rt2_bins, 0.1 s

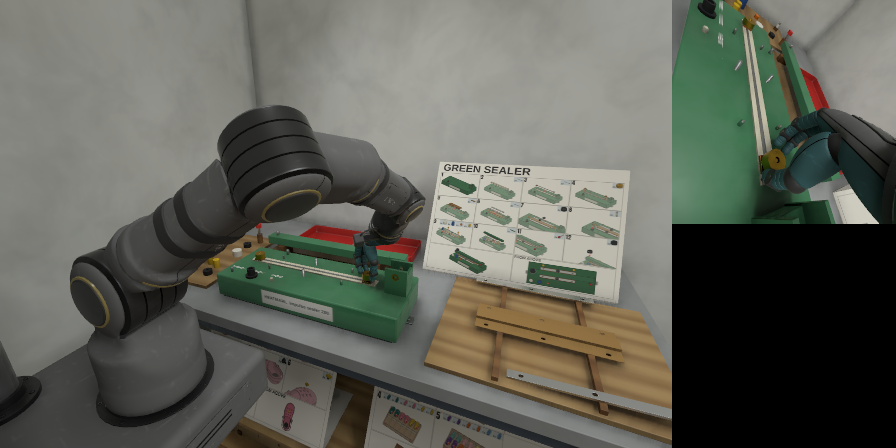R 448 -166 84, 0 0 -100, 69 72 0, 29, tips 13 19 104, 20 60 105, 6 60 105. Base. Camera -162 -403 437, 84 43 -34, 44 -90 -3

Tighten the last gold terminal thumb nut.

0 128 134 128 128 128 128 164 128 128 128 128 128 128 128 128 128 128 128 128
